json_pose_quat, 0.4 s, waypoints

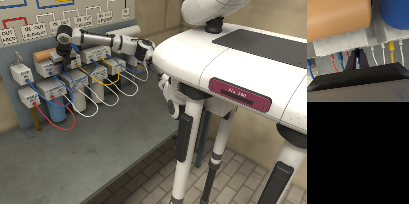R 889 148 337, 43 0 -90, -1 -100 -1, 12. Base. Camera -154 637 855, 54 -63 -55, -74 -67 3
{"arm": {"position": [0.889, 0.148, 0.337], "rotation": [0.001, -0.975, 0.007, -0.220], "gripper": 0.012}, "base": [0.000, 0.000, 0.000]}

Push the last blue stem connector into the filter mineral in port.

{"arm": {"position": [0.890, 0.147, 0.337], "rotation": [0.001, -0.975, 0.007, -0.221], "gripper": 0.028}}
